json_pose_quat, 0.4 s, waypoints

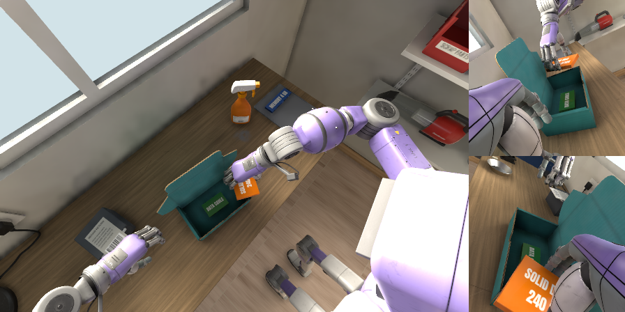R 487 30 907, -1 0 -100, 41 91 0, 73, tips 15 3 125, 21 90 126, 4 91 125, -13 90 122. L 492 359 938, -7 -24 -97, -32 92 -21, 44, tips 15 -17 124, 21 -76 125, 4 -77 125, -12 -77 121. Base. Camera 359 191 1577, 30 -27 -92, -64 -77 1
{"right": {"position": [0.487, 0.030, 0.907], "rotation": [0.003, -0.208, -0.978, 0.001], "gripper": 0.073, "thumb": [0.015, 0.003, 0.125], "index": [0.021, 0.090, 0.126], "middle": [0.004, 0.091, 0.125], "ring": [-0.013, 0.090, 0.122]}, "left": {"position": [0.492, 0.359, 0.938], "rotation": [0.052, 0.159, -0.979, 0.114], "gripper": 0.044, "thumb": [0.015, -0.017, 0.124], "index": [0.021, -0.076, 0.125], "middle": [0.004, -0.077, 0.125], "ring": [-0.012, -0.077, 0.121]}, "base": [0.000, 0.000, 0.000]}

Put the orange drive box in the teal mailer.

{"right": {"position": [0.488, 0.123, 0.903], "rotation": [0.002, -0.062, -0.998, -0.001], "gripper": 0.058, "thumb": [0.015, 0.015, 0.126], "index": [0.021, 0.084, 0.126], "middle": [0.004, 0.087, 0.125], "ring": [-0.013, 0.089, 0.122]}, "left": {"position": [0.491, 0.359, 0.938], "rotation": [0.051, 0.159, -0.979, 0.115]}}
